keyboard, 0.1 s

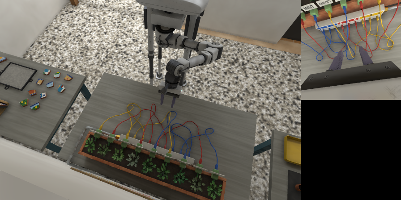R 66 917 450, -13 90 -41, -95 1 31, 49. Base. Camera 1169, -3 89 46, 100 3 0

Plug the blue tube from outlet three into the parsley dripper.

esc
